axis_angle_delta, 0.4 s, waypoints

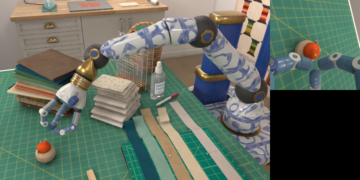R 85 -719 89, 34 -63 -70, -68 -68 29, 10, tips 0 -13 132, 11 7 133, -11 7 133. Camera 632 -639 545, -81 25 -54, 30 96 1

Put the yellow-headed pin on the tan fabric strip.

position: 1.0 -2.2 -2.3; gripper: 1.0; thumb: 0.0 0.0 0.0; index: 0.0 0.0 0.0; middle: 0.1 0.0 0.0
